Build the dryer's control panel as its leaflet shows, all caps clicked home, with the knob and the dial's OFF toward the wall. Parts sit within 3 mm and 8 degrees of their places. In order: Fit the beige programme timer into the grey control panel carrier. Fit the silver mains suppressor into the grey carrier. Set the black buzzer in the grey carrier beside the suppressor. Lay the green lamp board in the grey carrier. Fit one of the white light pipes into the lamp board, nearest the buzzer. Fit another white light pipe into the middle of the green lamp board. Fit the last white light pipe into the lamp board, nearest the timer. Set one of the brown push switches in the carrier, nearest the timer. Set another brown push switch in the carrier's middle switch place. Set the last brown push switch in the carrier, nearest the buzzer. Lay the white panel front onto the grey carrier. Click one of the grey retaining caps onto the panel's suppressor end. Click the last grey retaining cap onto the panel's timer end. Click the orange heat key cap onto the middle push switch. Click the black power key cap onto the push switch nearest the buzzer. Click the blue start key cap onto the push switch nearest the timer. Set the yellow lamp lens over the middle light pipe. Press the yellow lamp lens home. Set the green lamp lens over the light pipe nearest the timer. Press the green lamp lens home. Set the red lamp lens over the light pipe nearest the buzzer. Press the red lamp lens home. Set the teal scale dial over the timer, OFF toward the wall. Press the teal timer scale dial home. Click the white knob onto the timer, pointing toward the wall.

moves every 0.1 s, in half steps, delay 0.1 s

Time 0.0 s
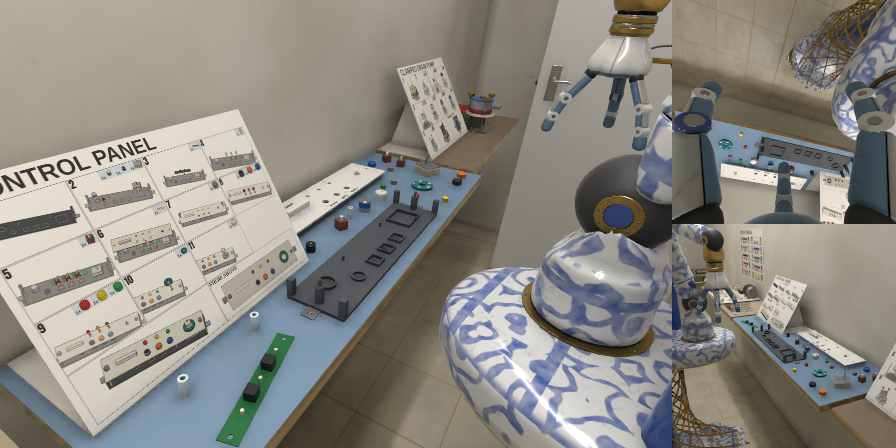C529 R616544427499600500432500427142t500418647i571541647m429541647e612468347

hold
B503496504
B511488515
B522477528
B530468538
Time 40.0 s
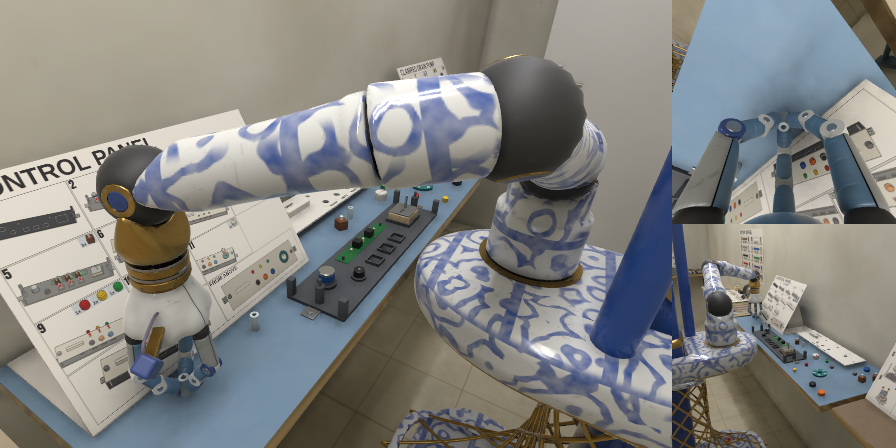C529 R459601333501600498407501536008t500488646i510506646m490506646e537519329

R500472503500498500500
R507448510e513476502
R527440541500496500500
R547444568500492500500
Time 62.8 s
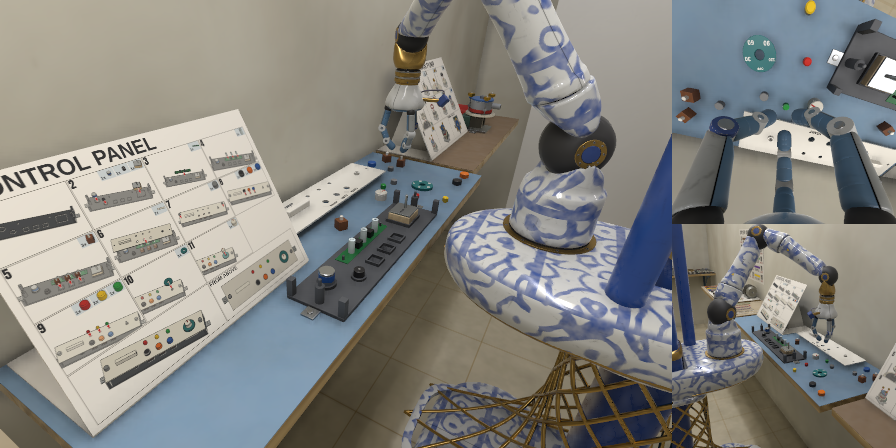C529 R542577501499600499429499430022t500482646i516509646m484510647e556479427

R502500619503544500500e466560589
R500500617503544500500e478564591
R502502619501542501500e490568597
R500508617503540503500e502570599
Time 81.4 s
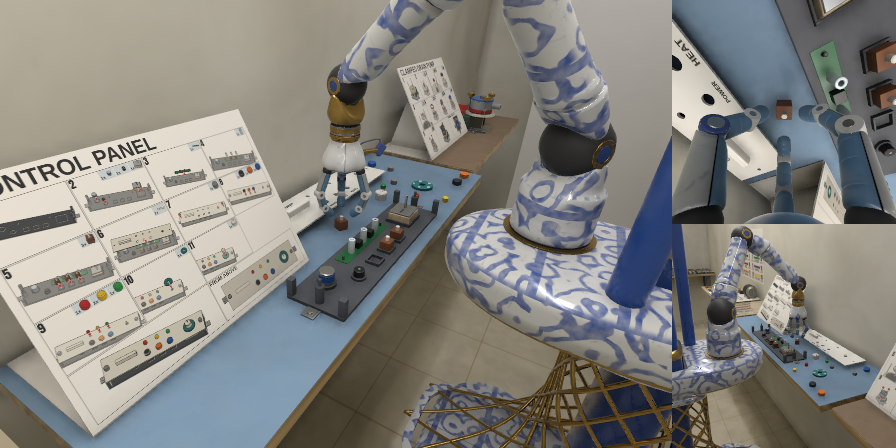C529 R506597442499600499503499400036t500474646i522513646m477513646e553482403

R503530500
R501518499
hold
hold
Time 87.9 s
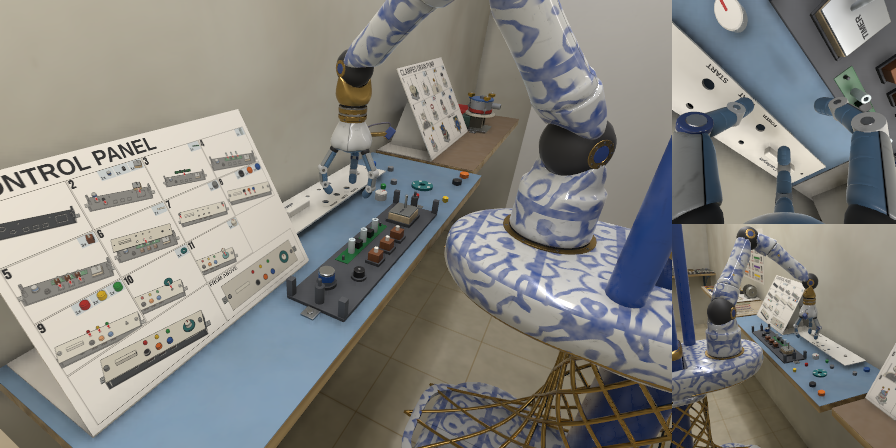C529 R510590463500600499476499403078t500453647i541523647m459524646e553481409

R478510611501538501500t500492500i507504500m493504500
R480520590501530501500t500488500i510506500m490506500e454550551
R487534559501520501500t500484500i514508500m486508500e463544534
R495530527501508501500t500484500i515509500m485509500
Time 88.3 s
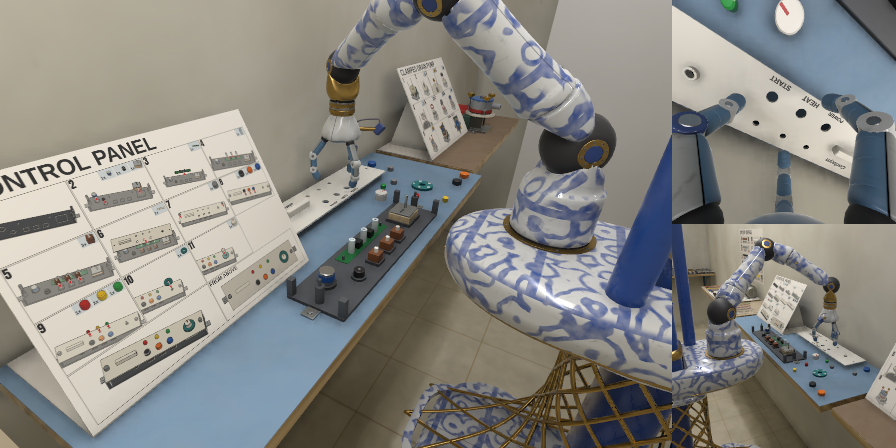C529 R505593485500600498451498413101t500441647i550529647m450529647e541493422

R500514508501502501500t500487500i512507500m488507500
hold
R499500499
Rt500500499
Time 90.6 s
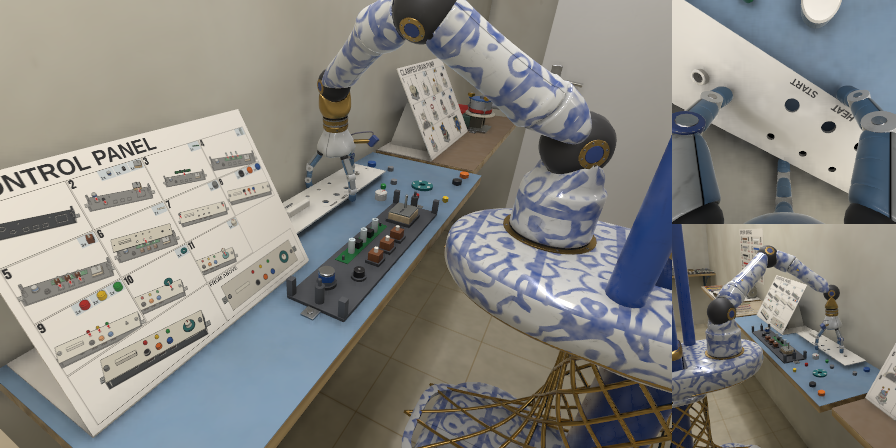C529 R504601490505599510449512415124t500432647i562535647m439534647e534500421

Rt500506500i502502500
Rt500504500
Rt500504500
Rt500505500
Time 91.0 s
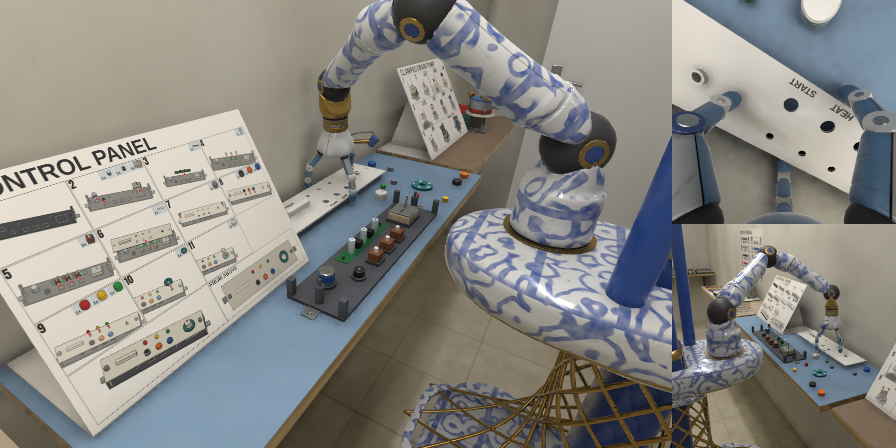C529 R504601490505599510449512415121t500440647i564536647m437536647e534501421

Rt500504500
Rt500503500
hold
Rt500501500
Rt500501500
Rt500501500
Rt500492500i496498501m503498501
Rt500496500i491495502m509495502
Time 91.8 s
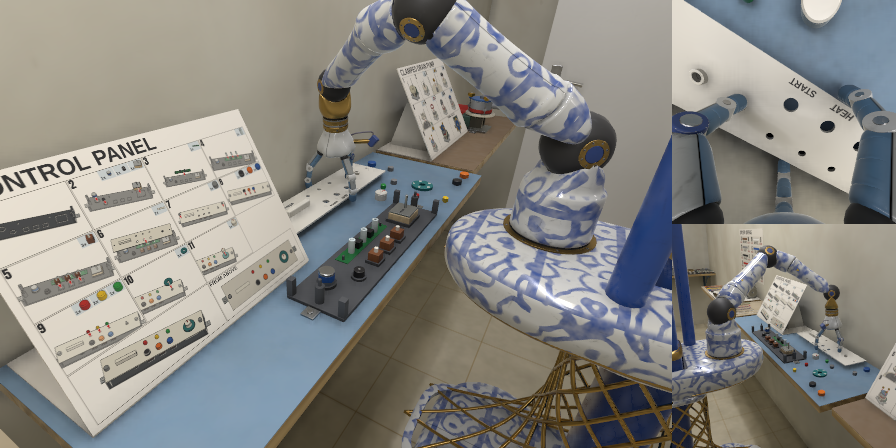C529 R504601490505599510449512415118t500446647i564536647m437536647e534501421

Rt500496500i496498500m503498500
Rt500505499i501501499m498501499
Rt500506499
Rt500505500m499502500
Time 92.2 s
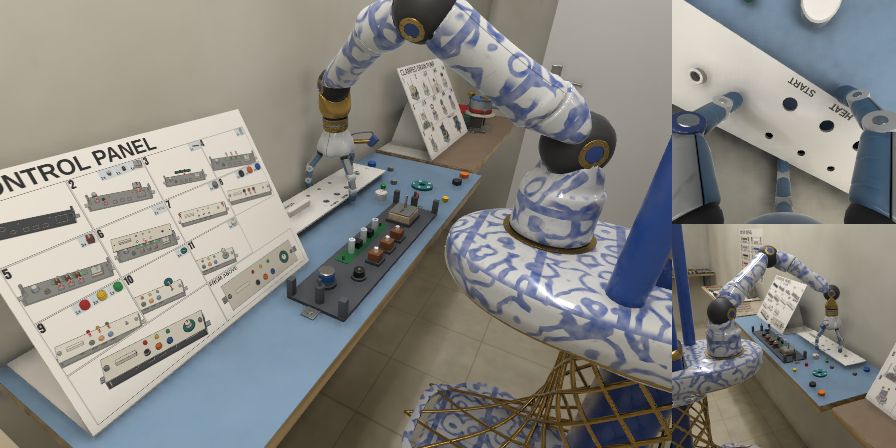C529 R504601490505599510449512415118t500442647i562535647m438534647e534501421

Rt500503500i500501500
hold
Rt500501500
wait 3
Rt500493500i498499500m501500500
Rt500494501i492496502m507496502
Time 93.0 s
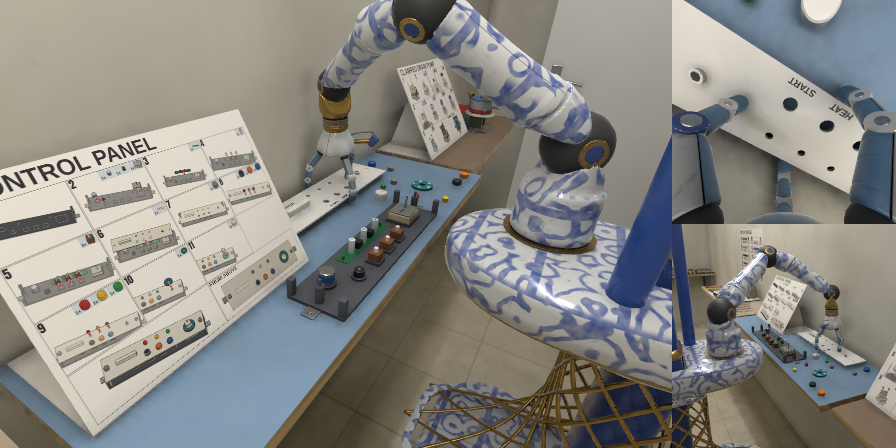C529 R504601490505599510449512415116t500447646i563536646m437536647e534500421

Rt500501501i486492503m513492503
Rt500507500i483491502m516491502
Ri484492502
hold
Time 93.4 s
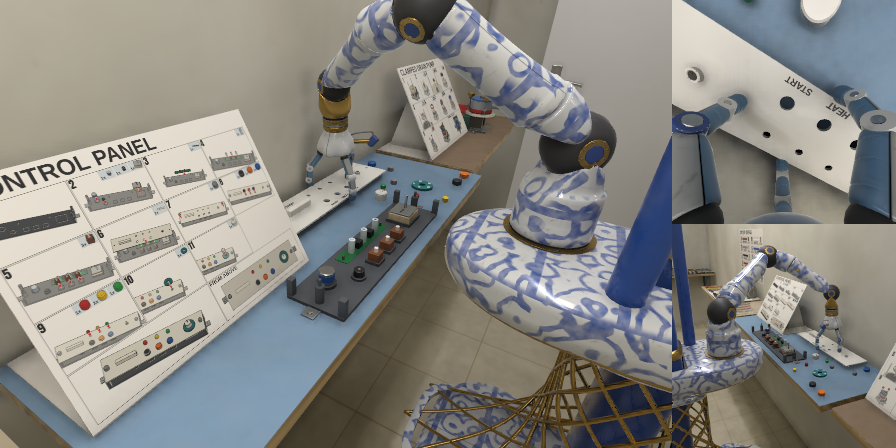C529 R504601490505599510449512415110t500447647i560531647m439531648e534500420

hold
R501500499m515496502
R500500497
R500500497
R499500496
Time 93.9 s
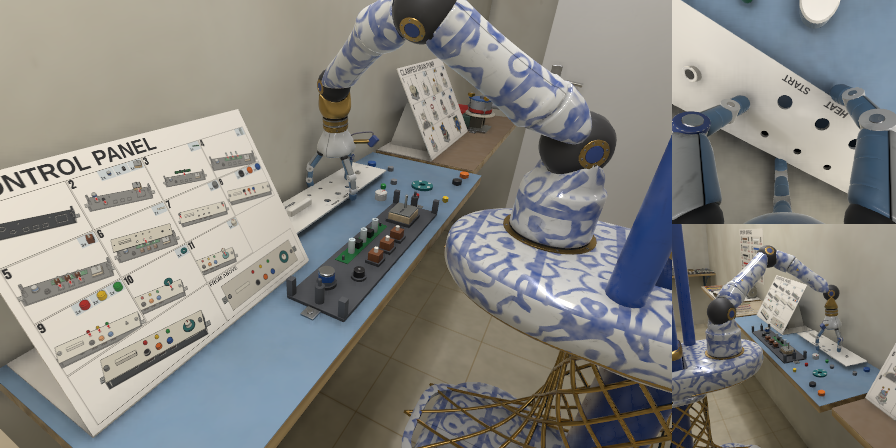C529 R504601489505599511449512415108t500449647i560529647m439530648e534500420

hold
R500500497
R500500497
R500500494
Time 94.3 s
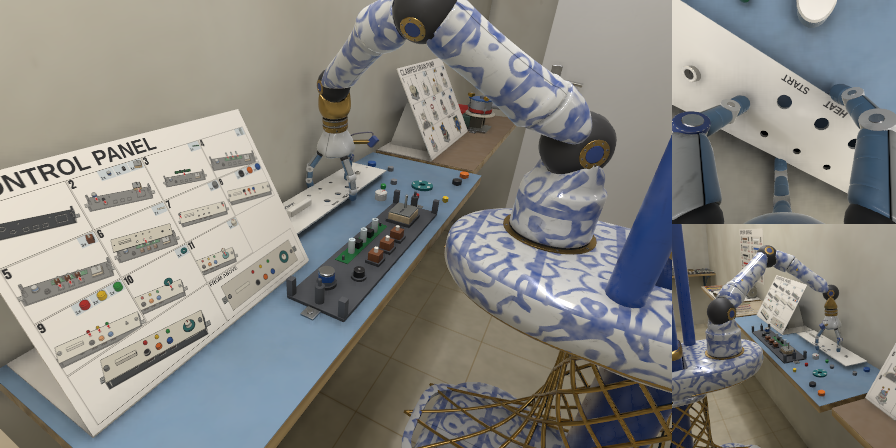C529 R504601489505599511449512415108t500449647i560528648m439529648e534500420

hold
R500500497
hold
hold
R500480500
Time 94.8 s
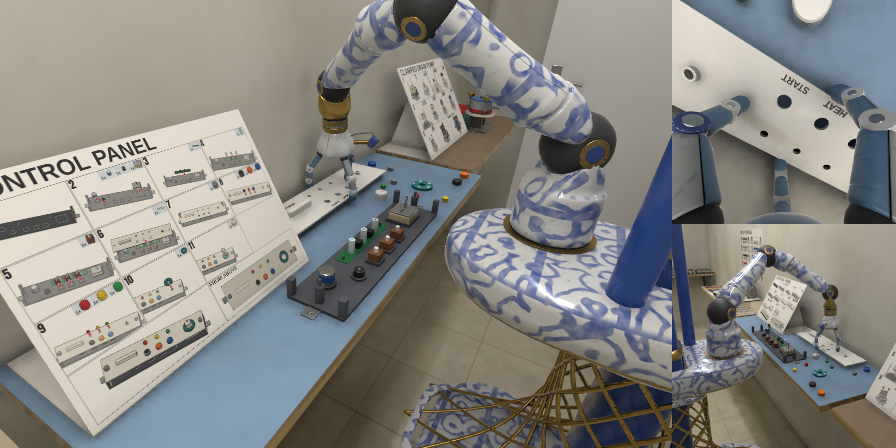C529 R504601488505599511449512415107t500449647i560528648m439529648e534500419

R500458500
R503438497e516476485
R507426493
R516424482
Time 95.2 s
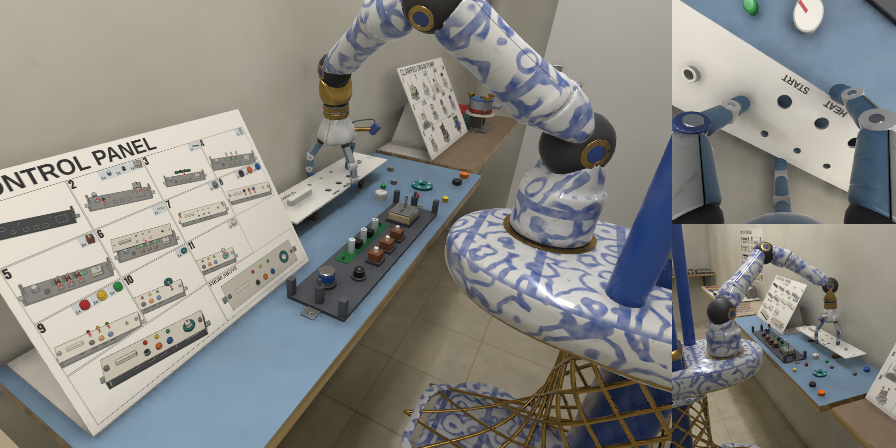C529 R504591488505599511449512415107t500449647i560528648m439529648e537497417

R529430470
R541448456
R550466448e550460456
R556482442
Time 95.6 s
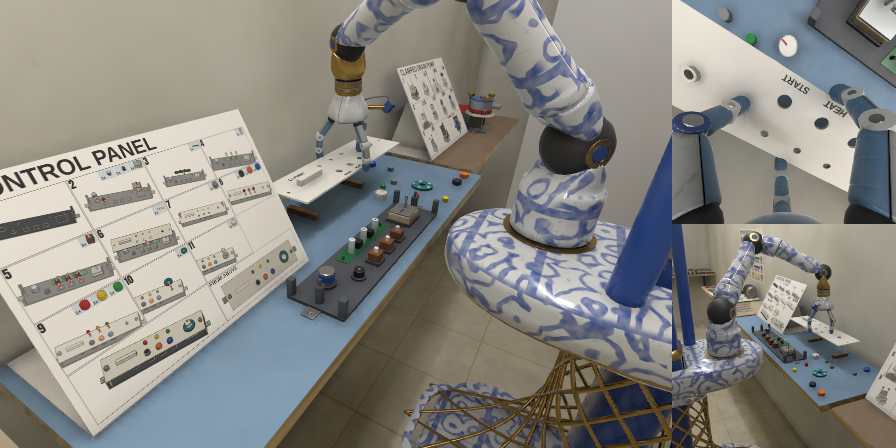C529 R512578480505599511449512415107t500449647i560528648m439529648e547486411

R559494440
R557498435
R550500431e559472461
R539500425
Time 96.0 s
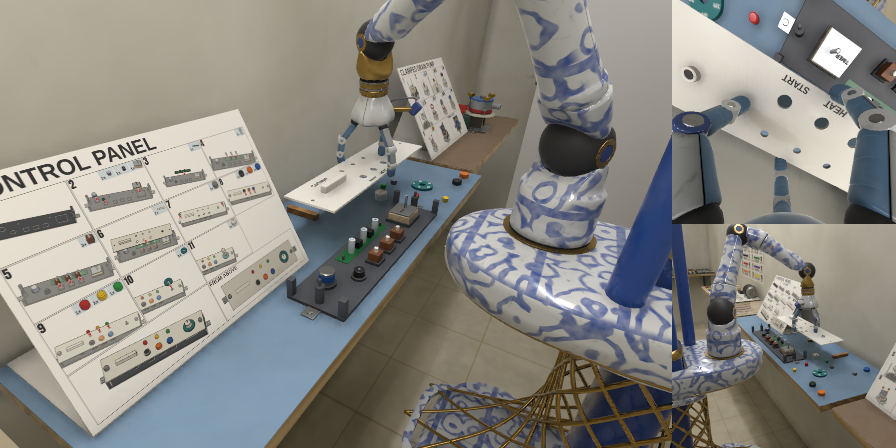C529 R525577465505599511450512414107t500449647i560528648m439529648e564476400

R530500420500502497500
R518500420
R507500417
R497502415e534500457
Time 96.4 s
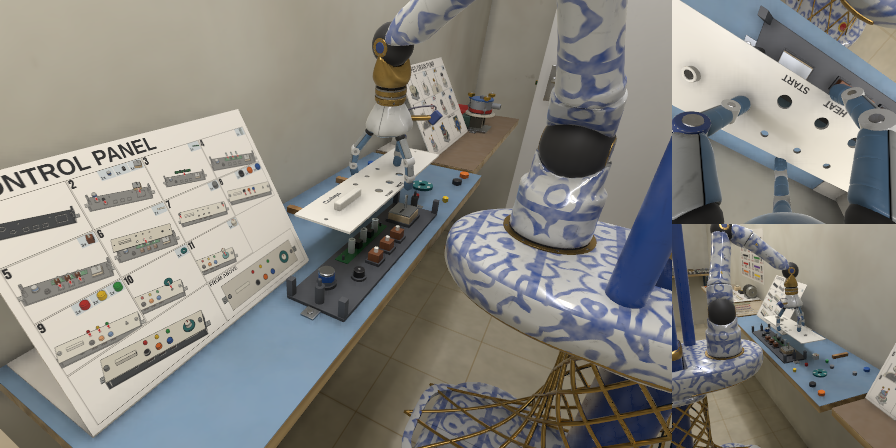C529 R530577447506599512449513415107t500449647i560528648m439529648e576473391

R492508418e521506458
R490524430497500500500e507510466
R492538442
R494542464
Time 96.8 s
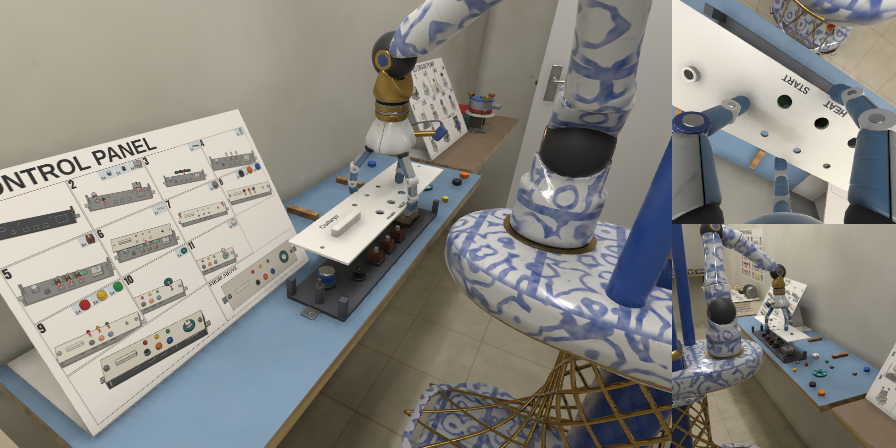C529 R529581433506599511449513415107t500449647i560528648m439529648e578474384

R498536486
R500520497
hold
hold
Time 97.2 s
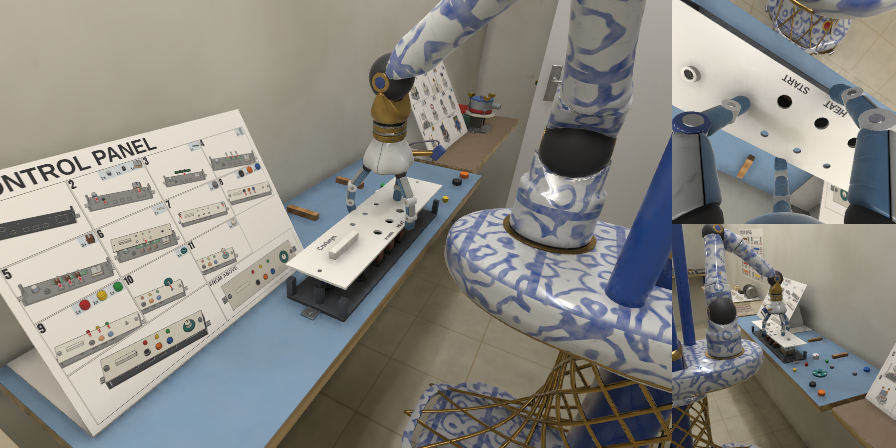C529 R529588429507599511449513415107t500449647i560528648m439529648e575477382

hold
R499500501499500501500
R499502501497500503500
R500506500
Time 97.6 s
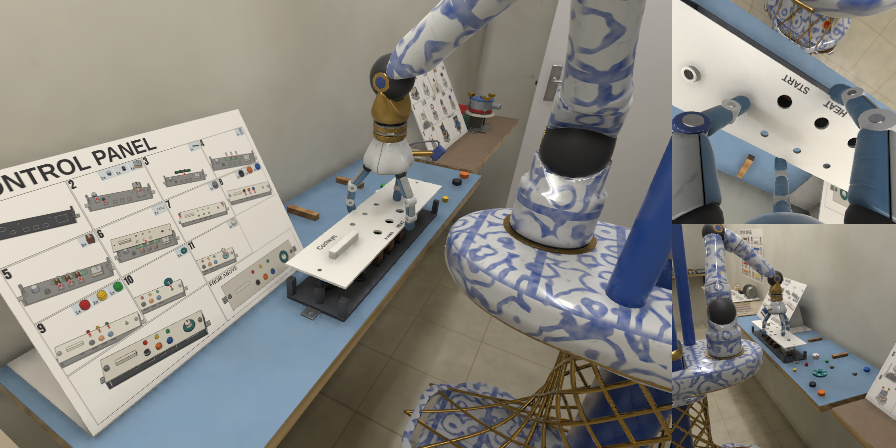C529 R528588429506599510449512415107t500449647i560528648m439529648e575476382

R501510501
R500512500
R500512500
hold
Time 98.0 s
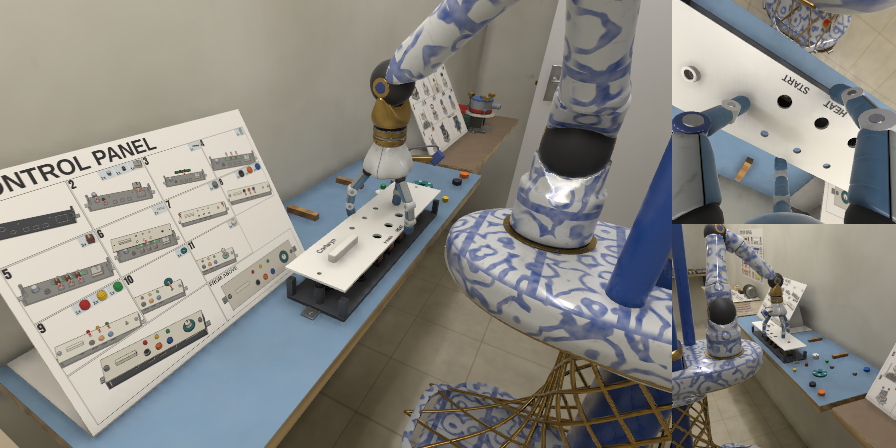C529 R528591429506599510449511415107t500449647i560528648m439529648e574477383

hold
hold
R501502501
R501506501
R500506500
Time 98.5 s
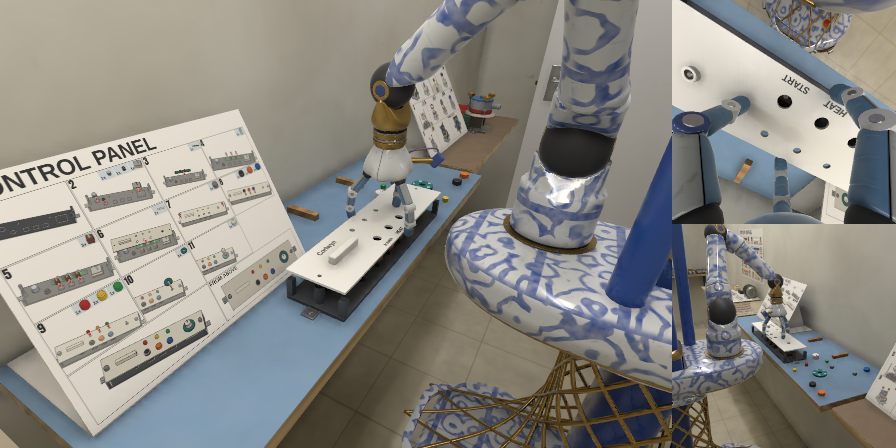C529 R529592429506599510449511415107t500449647i560528648m439529648e572477383

R500504500
R500502500
hold
hold
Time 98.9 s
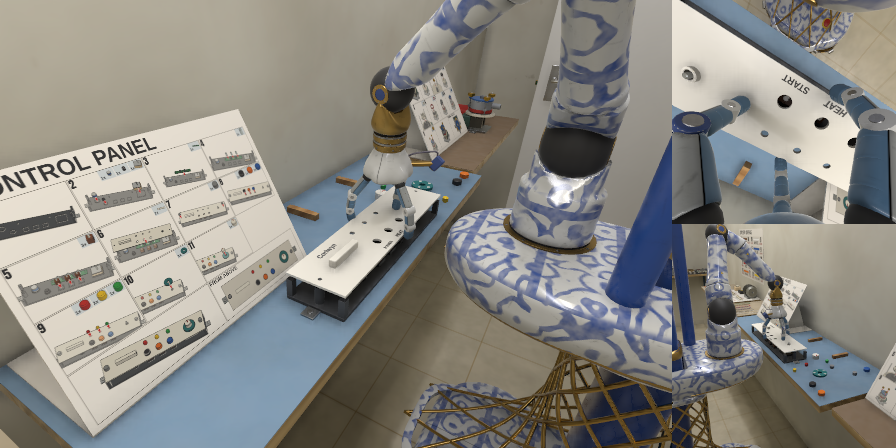C529 R529593429506599510449511415107t500449647i560528648m439529648e572477383

R500502500e496504496
R501506499
R501510499
R500510500
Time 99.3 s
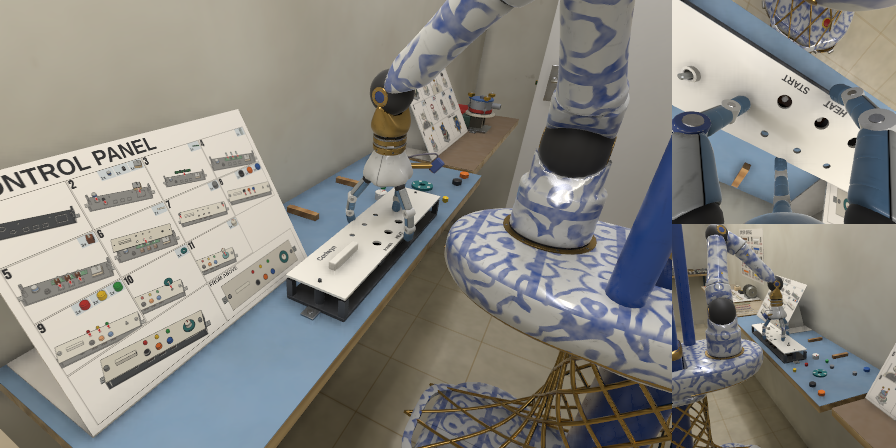C529 R529594429506599510449511415107t500449647i560528648m439529648e571478382

hold
R500500500
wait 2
Rt500498501i487496502m513496502
Rt500489501i494501501m506500501
Rt500484500i502505499m499505499
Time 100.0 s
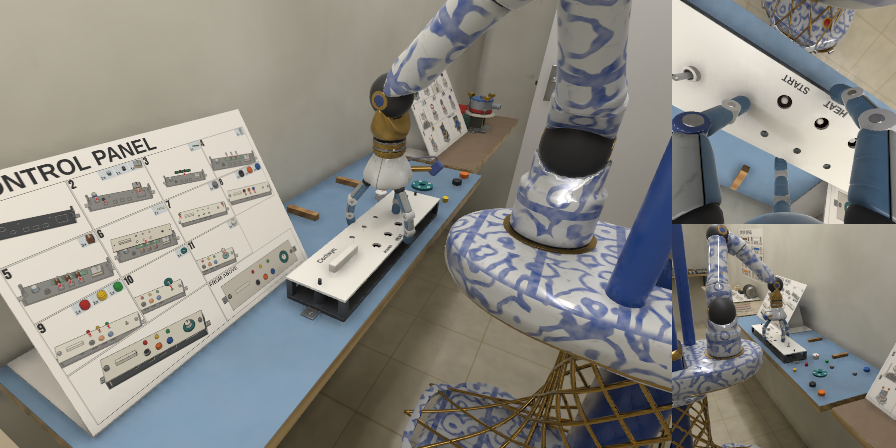C529 R529595429506599510449511415107t500449647i560528648m439529648e570479382

Rt500482499i505507499m496506499
Rt500487499i505507499m497507499
R500500500i502506499m498506499
Rt500497500i500503500m500502500
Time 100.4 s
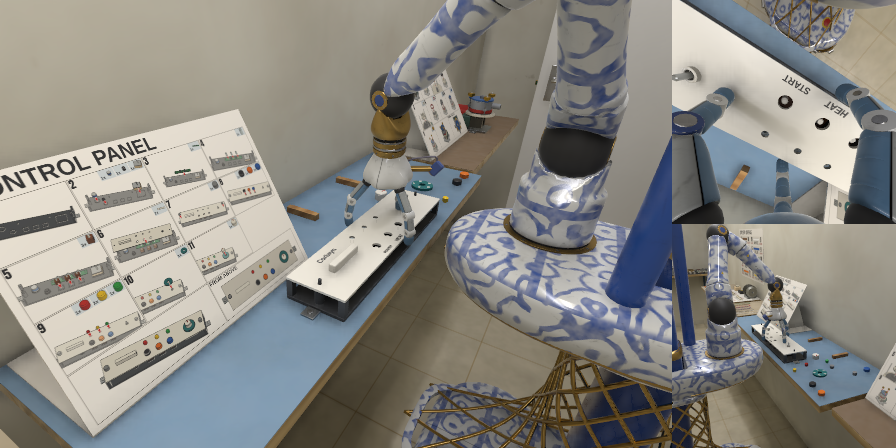C529 R529595429505599509449511415129t500429647i564534647m436535647e570479383

hold
hold
hold
R503484509494500503500
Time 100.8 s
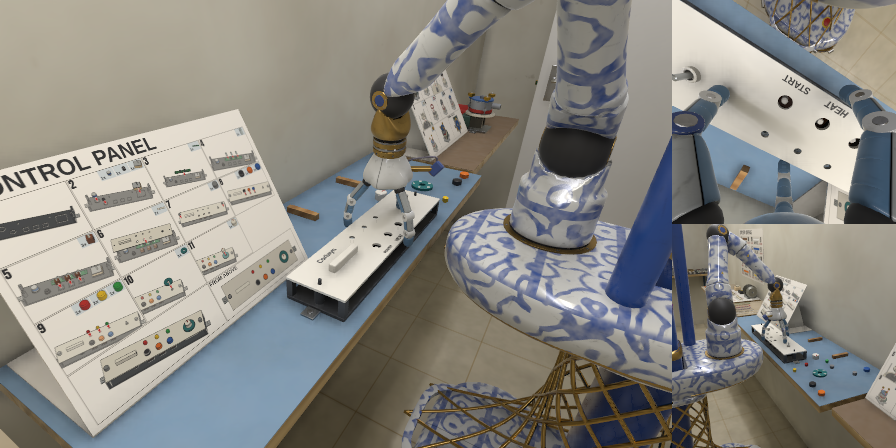C529 R529595429505599509449511415133t500426647i565537647m436537647e570478383

R504456521486500508500
R510446548484500509500
R514456580488500505500e511478561
R512474574e493492539
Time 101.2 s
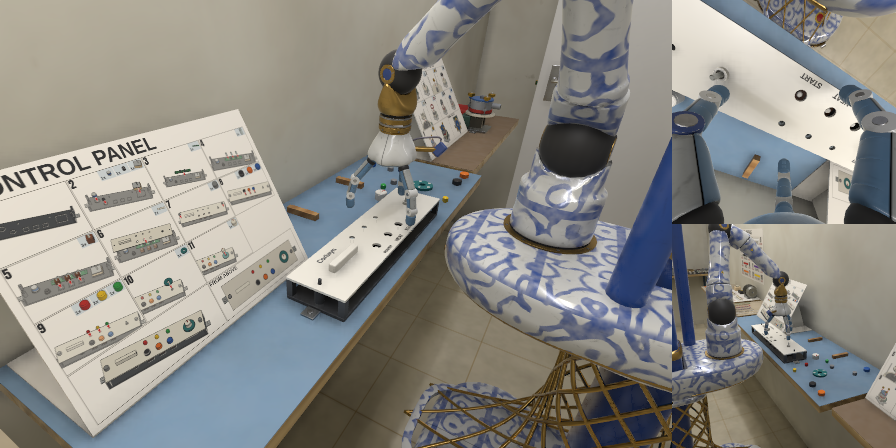C529 R530587437500600500449500414132t500426647i564537647m436537647e575472393

R506490536500500500500e495498515
hold
hold
hold
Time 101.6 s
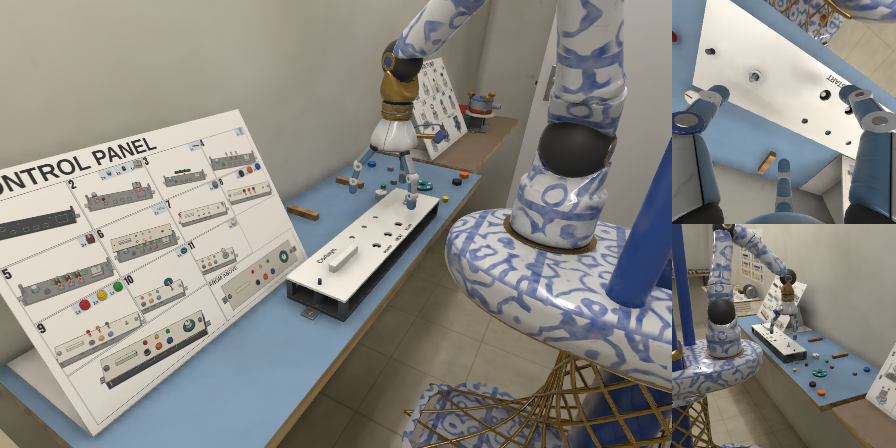C529 R531584444500600499449499414132t500426647i564537647m436537647e574471398

Rt500499500
Rt500497500i502501500m498501500
Rt500495500i504502500m496503500
Rt500494500i505503500m494503500
Rt500495500i504502500m496503500
Rm498501500
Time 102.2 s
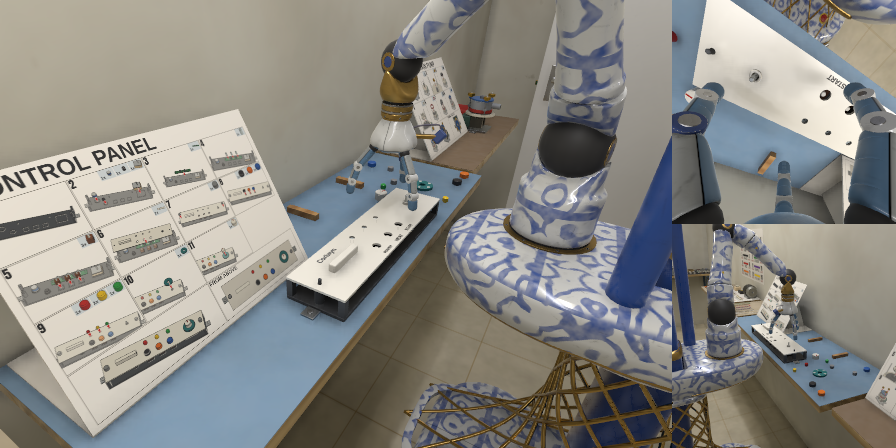C529 R531584444500600499449499414142t500419647i570540647m430541647e574471398

hold
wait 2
R501486507500502500500t500506500i495497500m505497500
R502472517500506500500t500512500i490494500m510494500
R506472536500510500500t500511500i490494500m510494500
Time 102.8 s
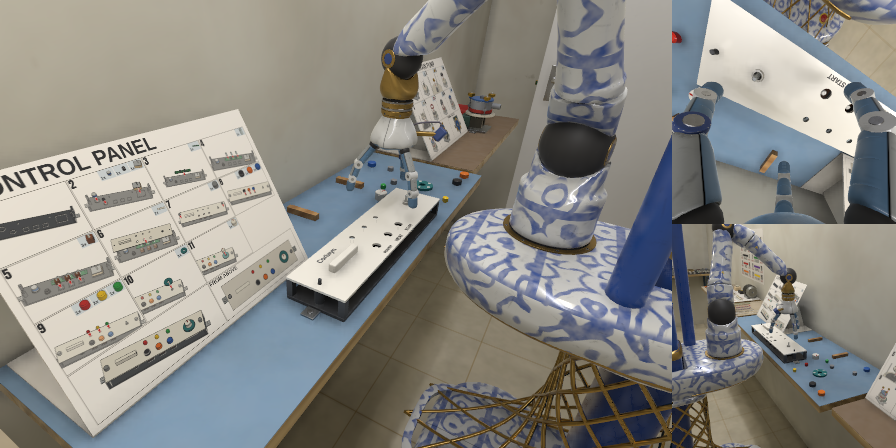C529 R531581446499600499447499415135t500424647i565537647m435538647e576471398

R508480553500514500500t500509499i491495499m509495499
R511488564500518500500t500506500i490495500m509495500e471508519
R512494568500520500500t500505500i490494500m509494500e460512518
R512498571500522500500t500506500i490494500m510494500
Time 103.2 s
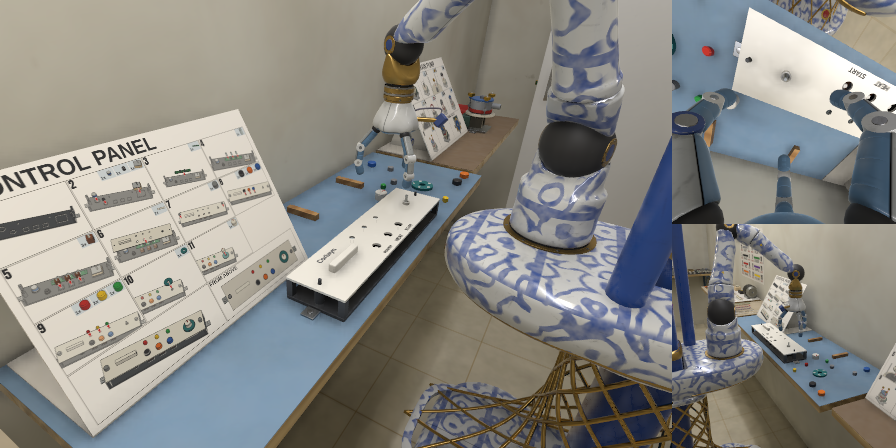C529 R533578459499600499436499423109t500435647i552530647m447531647e571472403

R513500573501526499500t500507500i490494500m510494500
R512500574501528499500t500508500i490494500m510495500
R510500570500528500500t500508500i490494497m510494498e456522532
R512500571501528501500t500509500i490494493m510494494e458524534
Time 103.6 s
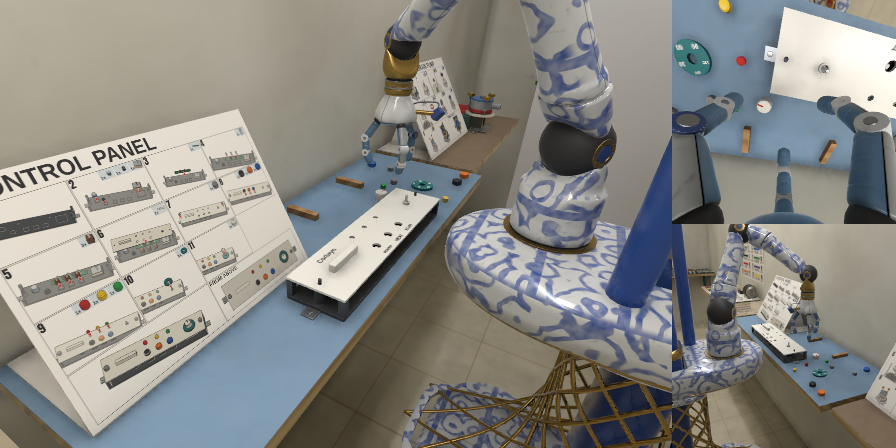C529 R535578473500600499424499436087t500443647i542524647m457525647e563475408

R513498573503530500500t500509500i490494489m510494490e459524538
R512500571503530500500t500508500i489494489m511494488e462526541
R510500573501530501500t500510495i490494493m510494492e464528547
R512500571500532500500t500512490i491495497m510495496
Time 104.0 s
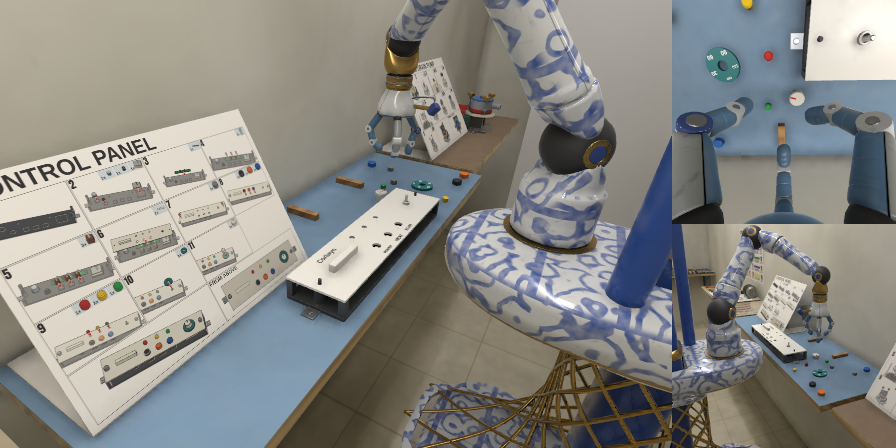C529 R537578492499600499409499458054t500456646i526515634m473515634e552482420

R513500570500532500500t500512488i497499499m502499499
R512500571503530500500t500512491i497498500m504498500
R513500573503530500500t500509495i498499500m502498500e477534552
R512498571501530501500t500507498e480536554
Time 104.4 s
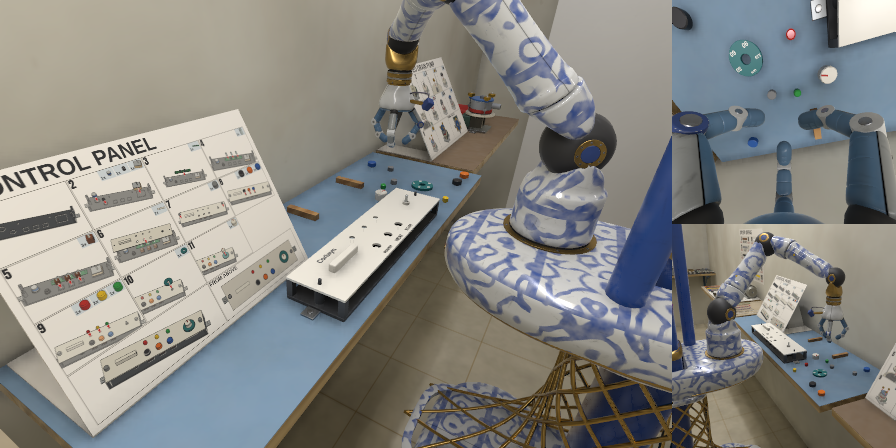C529 R539578506500600499403499477038t500470634i522513633m478513633e547487429

R510500573501530501500t500502501m501499499
R510506570501530501500t500495502i496498498m504498498
R512512568501528501500t500502500i500499500m501500500
R511526564501526501500i501500500
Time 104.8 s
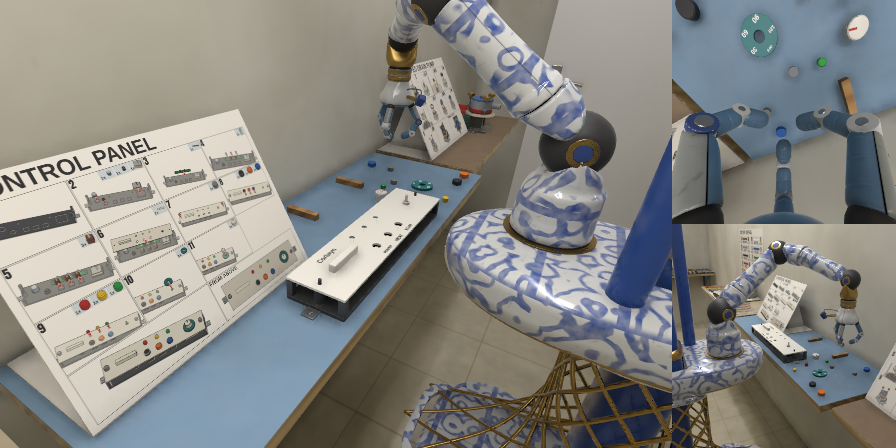C529 R541579522499600499400499501032t500472634i519511632m481511632e544495442

R509540554501524501500
R507554543503522500500e489546541
R505562528503520500500e485544528
R501560513501516501500e487536518
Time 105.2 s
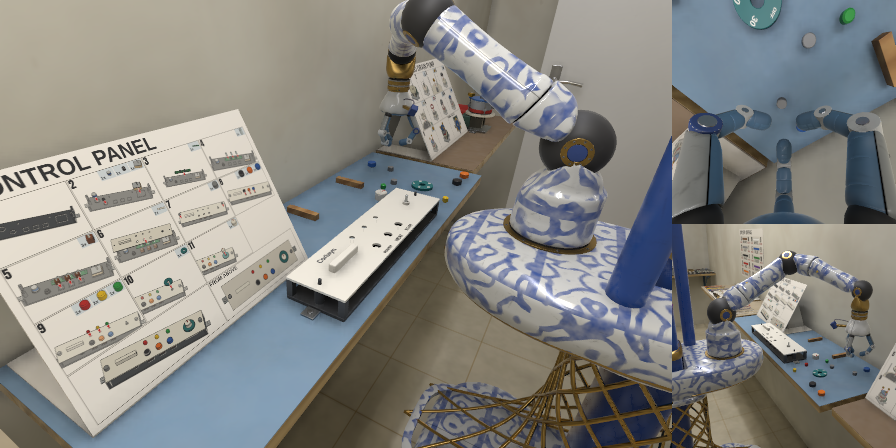C529 R543589533499600499402499519031t500476633i521511632m480511633e542505454

R501552504501512501500e490526510
R501540501503508500500
R501530499500504500500
R500516497500502500500
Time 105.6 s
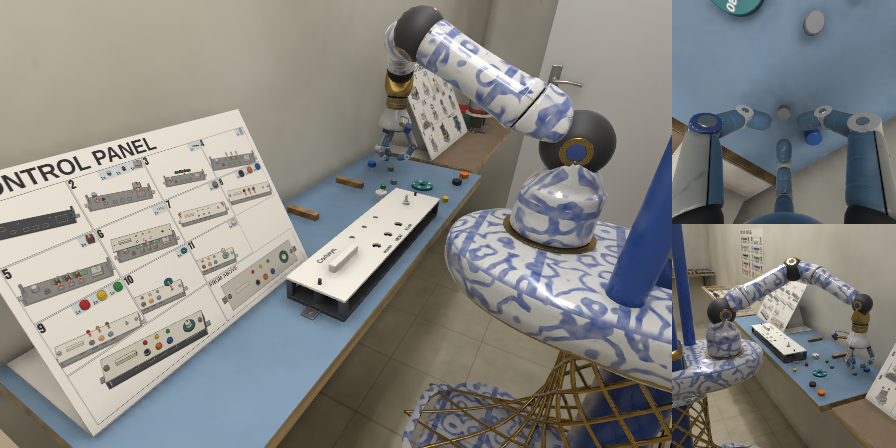C529 R543600534499600499404499527031t500476633i521511632m480511633e540512458

hold
hold
hold
R500514500500490500500t500502500i498499500m501499500
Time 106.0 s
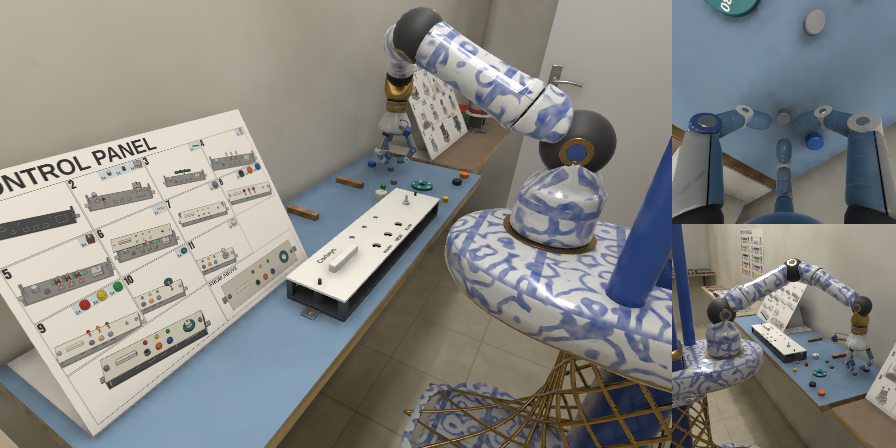C529 R543601534499600500404499527031t500476633i521511632m480511633e540512458

R501526499500482500500t500502498i497499498m503498498
R501528499500488500500t500502500i498499500m501499500
R501524499500496500500t500502499i497499499m503498499
R503516500t500500501i500500501m499501501
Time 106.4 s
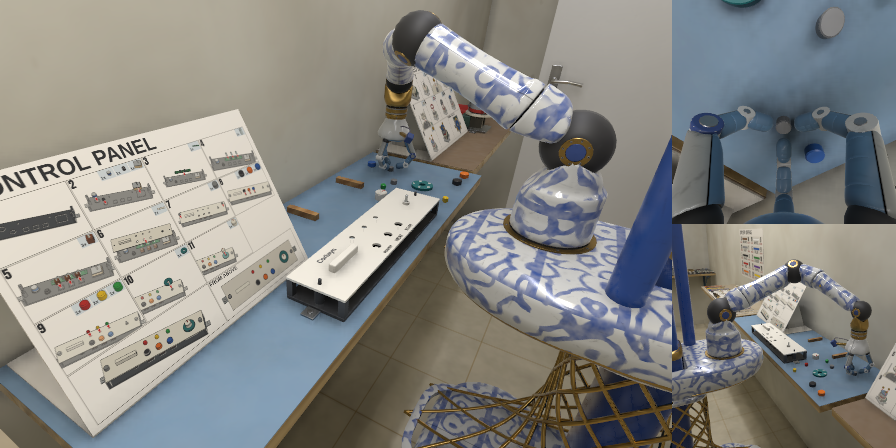C529 R543606534499600499402499519026t500478632i518511632m482510632e540513459

hold
hold
Rt500503500i498499500m502499500
Rt500508500i493496500m508496500
Rt500501499i499499499m501499499
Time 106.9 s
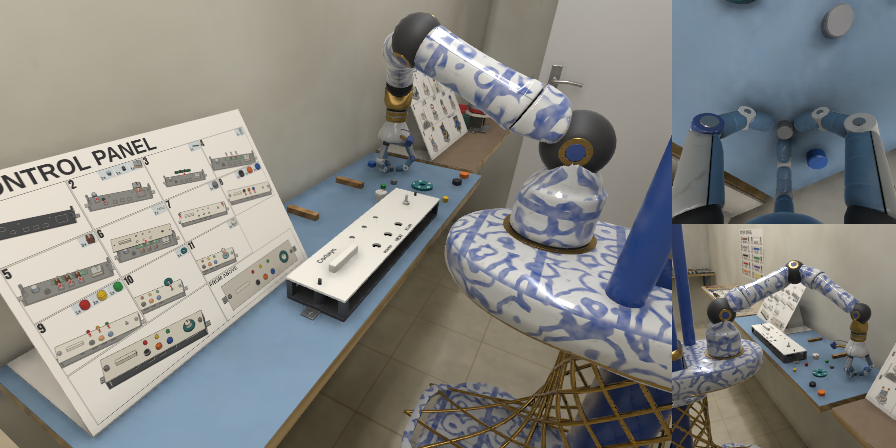C529 R543607534499600500402499519026t500479633i518510632m482511633e540514459

Rt500503498i496497497m504497497
Rt500503500i497498500m503498500
hold
Rt500499500i500501500m501500500
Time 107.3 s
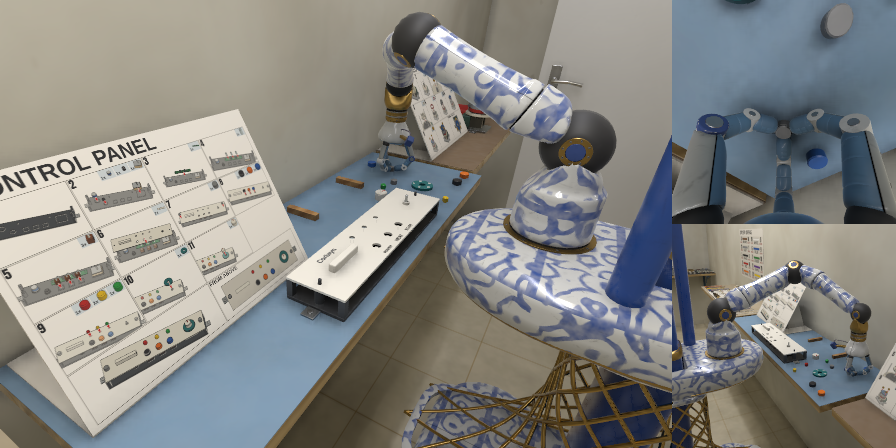C529 R543607534499600500402499519015t500484633i513507632m487508632e540514459

Rt500502497i496498496m504498496
Rt500505495i493496493m507495493
Rt500506496i492495494m508495494
Rt500505497i493496496
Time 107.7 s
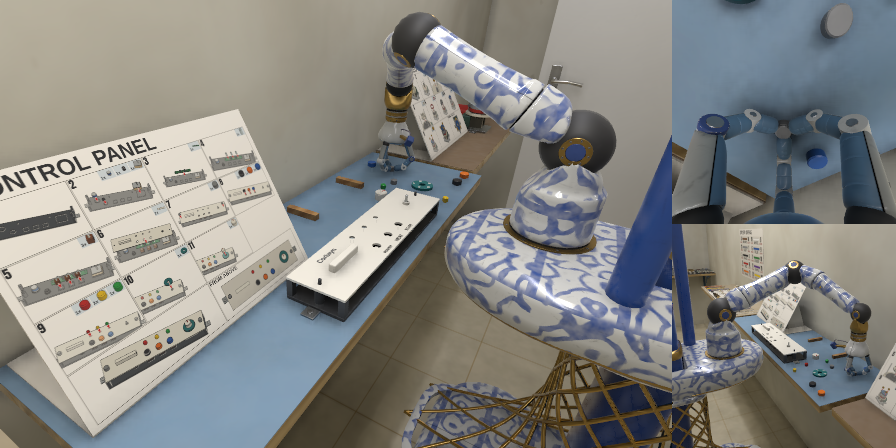C529 R543607534499600500402499519014t500484631i512507630m487507631e540514459

Rm507496496
hold
hold
R499472499
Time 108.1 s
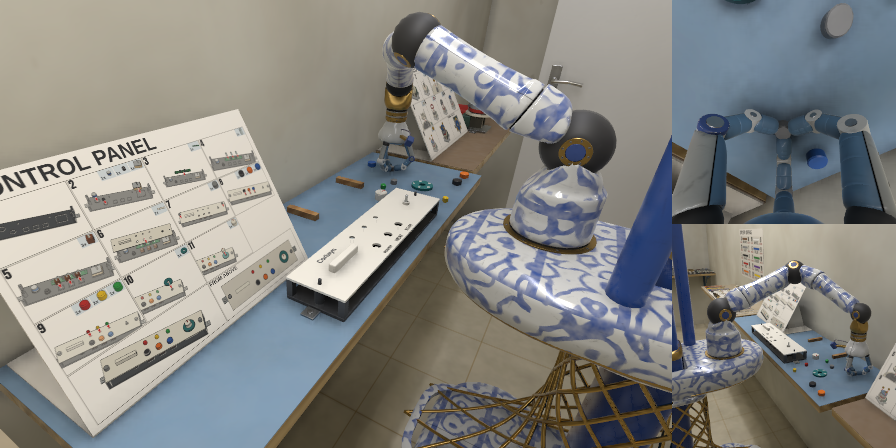C529 R543607534499600500402499519013t500485631i512507630m488507631e540514459

R497442494500498500500e504472480
R492418474e501456460
R482412448500498500500e501444439
R473434418e496444416
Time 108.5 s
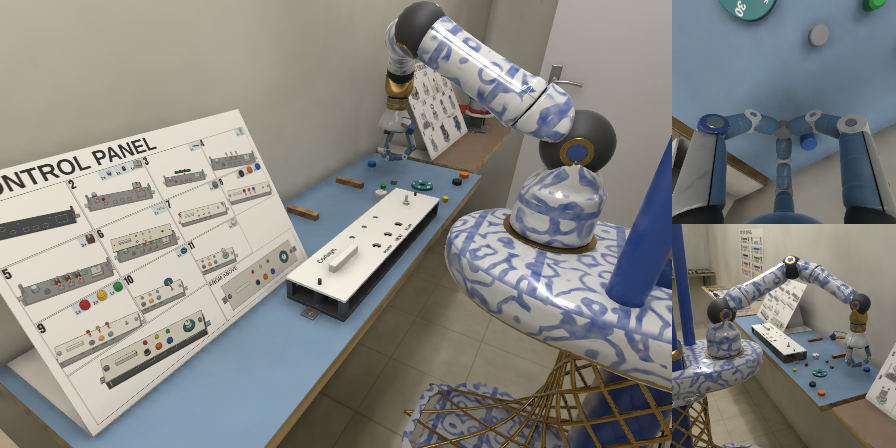C529 R542596531499600500402499518013t500485631i512507630m488507631e540508454

R468464396499498499500e493450402
R462484383499496499500e495456395
R462496380499496499500e499464394
R463500378499496499500e505470397
